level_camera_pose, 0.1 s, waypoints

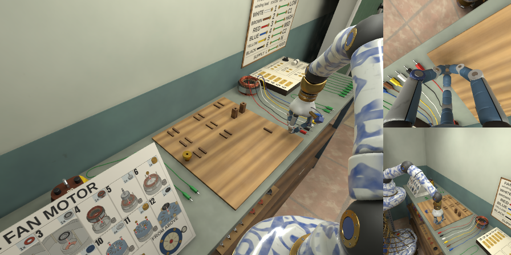R 417 579 664, 0 100 0, -96 -1 28, 12, tips 0 -13 147, 12 7 147, -14 8 147. Base. Camera 632, 0 65 76, 100 0 0
R604645416500600500404499528012t500500500i500500500m500500500 B500500500

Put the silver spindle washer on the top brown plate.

R597622414500600500404499528000t500506497i490495495m510495495 B500501500
